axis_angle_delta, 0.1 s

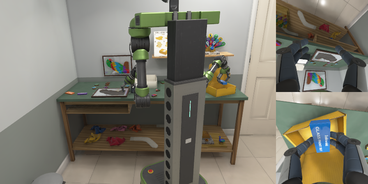R 239 -698 141, 15 -4 -99, 28 96 1, 37, tips 0 -28 145, 12 26 146, -12 26 146. L 415 205 152, 41 0 -91, 16 99 7, 72, tips 0 45 145, 12 -44 147, -12 -44 146. Base. Camera -1110 732 703, 87 -35 -33, -39 -92 -4

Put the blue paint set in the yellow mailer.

right position: 2.2 -5.3 -0.5; rotation: -0.07 -0.03 1.00 5.5; gripper: 2.2; thumb: 0.0 0.8 -0.2; index: 0.0 -0.7 -0.2; middle: 0.0 -0.7 -0.2
left gripper: 7.2; thumb: 0.0 0.0 0.0; index: 0.0 0.0 0.0
base: 0.0 0.0 0.0
